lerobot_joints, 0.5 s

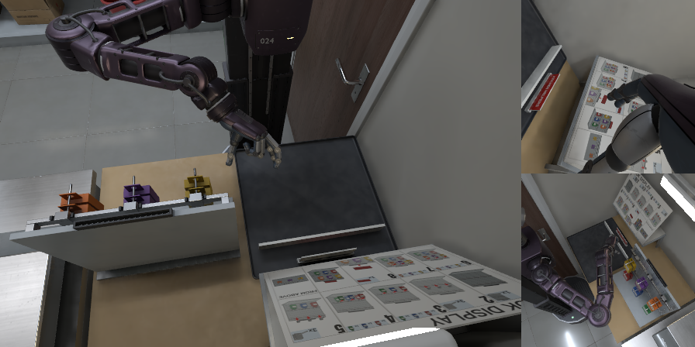R joints 95 69 -91 133 64 -43 -9, 466 -140 1221, 60 -8 -79, 26 96 11, 81, tips 12 -10 103, 20 90 104, 5 89 105, -9 34 56, -18 33 50. Torso joints 829. Base. Camera 770 -207 1768, -44 13 -89, 20 98 4
{"j1.pos": 94.8, "j2.pos": 69.3, "j3.pos": -90.6, "j4.pos": 133.1, "j5.pos": 63.8, "j6.pos": -43.4, "j7.pos": -9.0, "grip.pos": 100, "thumb_x.pos": 12.4, "thumb_y.pos": -10.5, "thumb_z.pos": 103.1, "index_x.pos": 19.8, "index_y.pos": 89.5, "index_z.pos": 104.2, "middle_x.pos": 5.0, "middle_y.pos": 89.4, "middle_z.pos": 105.0, "ring_x.pos": -8.5, "ring_y.pos": 33.7, "ring_z.pos": 55.9, "little_x.pos": -18.3, "little_y.pos": 32.7, "little_z.pos": 50.1, "t1.pos": 828.5, "forward.pos": 0.0, "left.pos": 0.0, "turn_left.pos": 0.0}

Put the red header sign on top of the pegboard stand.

{"j1.pos": 94.7, "j2.pos": 68.9, "j3.pos": -90.6, "j4.pos": 132.8, "j5.pos": 63.7, "j6.pos": -43.4, "j7.pos": -9.0, "grip.pos": 100, "thumb_x.pos": 12.6, "thumb_y.pos": -10.0, "thumb_z.pos": 102.9, "index_x.pos": 19.9, "index_y.pos": 89.5, "index_z.pos": 104.2, "middle_x.pos": 5.2, "middle_y.pos": 88.9, "middle_z.pos": 104.8, "ring_x.pos": -8.6, "ring_y.pos": 33.6, "ring_z.pos": 56.4, "little_x.pos": -18.0, "little_y.pos": 32.7, "little_z.pos": 50.5, "t1.pos": 828.5, "forward.pos": 0.0, "left.pos": 0.0, "turn_left.pos": 0.0}
